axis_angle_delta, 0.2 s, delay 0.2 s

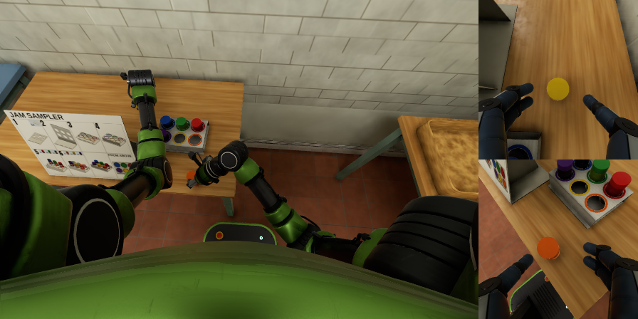R 345 173 124, 32 44 -84, 82 -57 1, 76, tips 0 -47 145, 12 46 147, -12 46 147. L 684 489 122, 4 54 -84, 100 -8 0, 76, tips 0 47 146, 12 -45 146, -12 -46 146. Base. Camera 93 5 821, 41 2 -91, 6 -100 0

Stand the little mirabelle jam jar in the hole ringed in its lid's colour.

right position: -0.5 1.6 -0.2; rotation: 0.19 0.06 0.98 2.2; gripper: 7.7; thumb: 0.0 0.0 0.0; index: 0.0 0.0 0.0; middle: 0.0 0.0 0.0
left position: 0.0 0.0 0.0; gripper: 7.6; thumb: 0.0 0.0 0.0; index: 0.0 0.0 0.0; middle: 0.0 0.0 0.0
